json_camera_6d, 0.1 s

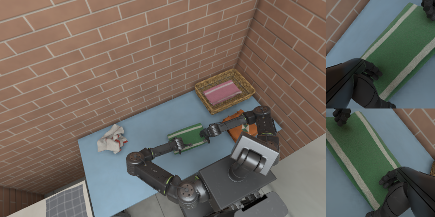R 301 220 1338, 24 71 66, -50 -49 71, 60, tips 12 3 104, 18 76 105, 3 76 105, -10 76 102, -23 77 91. L 110 284 1315, 15 75 65, 20 62 -76, 60, tips 13 -3 105, 18 -76 105, 3 -75 106, -11 -76 102, -23 -77 91. Base. Camera 1328, -7 -52 -85
{"right": {"position": [0.301, 0.220, 1.338], "rotation": [-0.835, 0.498, -0.236, -0.496, -0.493, 0.715], "gripper": 0.060, "thumb": [0.012, 0.003, 0.104], "index": [0.018, 0.076, 0.105], "middle": [0.003, 0.076, 0.105], "ring": [-0.010, 0.076, 0.102], "little": [-0.023, 0.077, 0.091]}, "left": {"position": [0.110, 0.284, 1.315], "rotation": [0.970, -0.237, 0.057, 0.196, 0.618, -0.762], "gripper": 0.060, "thumb": [0.013, -0.003, 0.105], "index": [0.018, -0.076, 0.105], "middle": [0.003, -0.075, 0.106], "ring": [-0.011, -0.076, 0.102], "little": [-0.023, -0.077, 0.091]}, "base": [0.000, 0.000, 0.000]}

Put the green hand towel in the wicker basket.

{"right": {"position": [0.303, 0.221, 1.339], "rotation": [-0.839, 0.490, -0.234, -0.505, -0.545, 0.669], "gripper": 0.051, "thumb": [0.013, 0.008, 0.104], "index": [0.018, 0.071, 0.105], "middle": [0.003, 0.067, 0.105], "ring": [-0.010, 0.071, 0.102], "little": [-0.023, 0.072, 0.092]}, "left": {"position": [0.108, 0.286, 1.315], "rotation": [0.970, -0.236, 0.058, 0.205, 0.666, -0.717], "gripper": 0.051, "thumb": [0.013, -0.009, 0.105], "index": [0.018, -0.068, 0.105], "middle": [0.003, -0.070, 0.106], "ring": [-0.011, -0.068, 0.102], "little": [-0.023, -0.069, 0.092]}, "base": [0.000, 0.000, 0.000]}
